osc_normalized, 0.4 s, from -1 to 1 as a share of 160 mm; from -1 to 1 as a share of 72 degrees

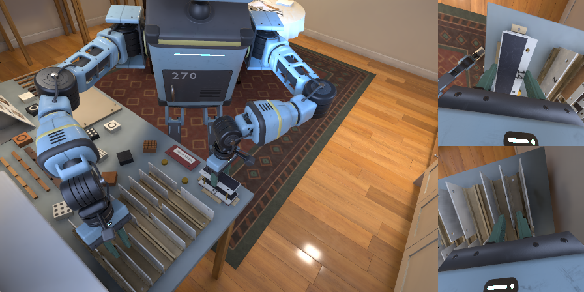R 693 -235 81, 24 23 -94, 70 -72 0, 24. L 470 57 70, 0 -1 -100, 70 -71 0, 57. Base. Camera 993 -70 767, -69 14 -71, 12 99 8

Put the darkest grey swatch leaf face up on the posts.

[-0.004, 0.004, -0.197, 0.002, 0.001, 0.006, 0.56, 0.005, -0.002, -0.140, 0.000, 0.000, 0.000, 0.07, 0.000, 0.000, 0.000]
